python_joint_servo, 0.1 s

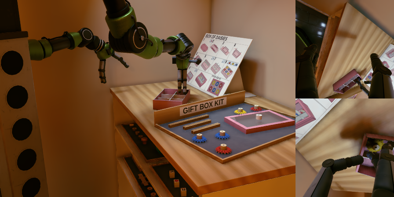R joints 3 19 67 41 -41 129, 698 -180 67, 26 14 -96, -85 -45 -29, 34, tips 0 27 115, 12 93 137, -12 63 147. L joints -5 -4 101 23 -39 157, 573 130 109, 33 -17 -93, 88 -29 37, 126, tips 0 75 146, 12 -74 147, -12 -74 147. Torso joints 720. Base. Camera -574 -872 413, 78 55 -28, 57 -82 -3
right.servo_j([0.044, 0.335, 1.173, 0.713, -0.711, 2.257])
right.gripper.move(0.034)
right.move_thumb(0.000, 0.027, 0.115)
right.move_index(0.012, 0.093, 0.137)
right.move_middle(-0.012, 0.063, 0.147)
left.servo_j([-0.088, -0.069, 1.767, 0.403, -0.677, 2.747])
left.gripper.move(0.126)
left.move_thumb(0.000, 0.075, 0.146)
left.move_index(0.012, -0.074, 0.147)
left.move_middle(-0.012, -0.074, 0.147)
torso.move(0.720)
base.move(0.000, 0.000, 0.000)

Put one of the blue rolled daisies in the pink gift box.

right.servo_j([0.094, 0.259, 1.402, 0.655, -0.862, 2.341])
right.gripper.move(0.035)
right.move_index(0.012, 0.096, 0.135)
left.servo_j([-0.088, -0.070, 1.768, 0.405, -0.677, 2.746])
left.move_thumb(0.000, 0.075, 0.145)
left.move_middle(-0.012, -0.073, 0.147)
